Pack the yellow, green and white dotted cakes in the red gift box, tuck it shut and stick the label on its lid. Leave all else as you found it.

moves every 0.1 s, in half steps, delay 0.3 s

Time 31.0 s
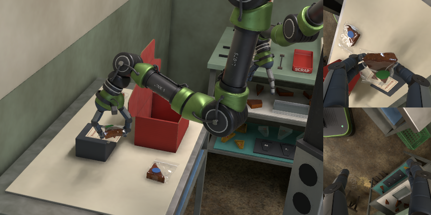C527 R619724760500600500443500582126t500425646i512574647m488574647e633640696 L479711619515599499403514481053t500540645i512469647m488469647e557668572

L592472633515546494500
L575486648519544497500
L563498658518540501500
L552514661515532509500
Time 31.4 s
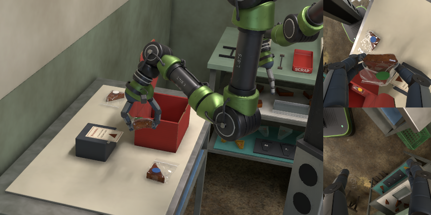C527 R619724760500600500443500582126t500425646i512574647m488574647e633640696 L501705627516598491402516490054t500540646i512469647m488469647e562668568

L540522661512526514500
L528528649509522518500
L519528633507518517500
L511524605505512517500
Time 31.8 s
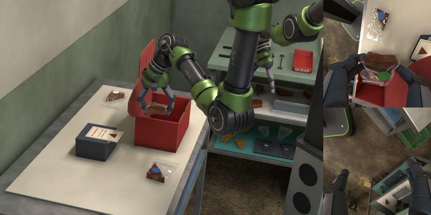C527 R619724760500600500443500582126t500425646i512574647m488574647e633640696 L511704650515599496402515514054t500540646i512469647m488469647e558668575

L507518578504508513500
L504512547503506509500
L502506523503504505500
L499502506
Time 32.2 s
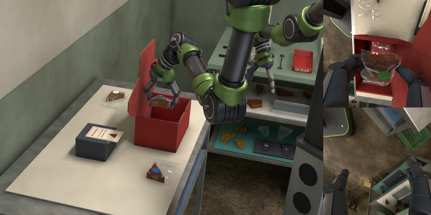C527 R619724760500600500443500582126t500425646i512574647m488574647e633640696 L515708672505600498403506524054t500540646i512469647m488469647e555666587

hold
hold
hold
hold
